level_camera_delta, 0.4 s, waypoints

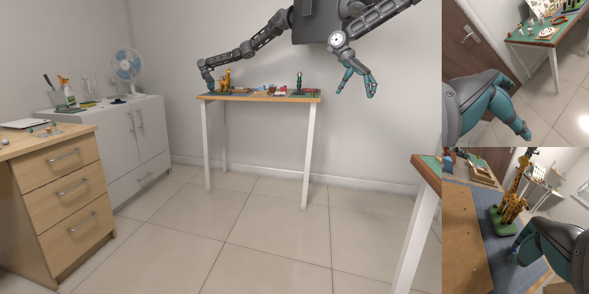R -73 227 1822, 7 100 -1, 38 -4 -92, 8, tips 15 29 125, 16 59 126, 7 44 65, -10 42 57. L 531 146 982, -8 100 0, -72 -6 69, 96, tips 15 12 123, 21 -106 124, 4 -106 125, -13 -107 122. Base. Camera 1063, -1 34 94, 100 3 0

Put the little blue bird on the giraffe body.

R499488504500504500492t501511498i501492497m500500500r500499501 L501500499
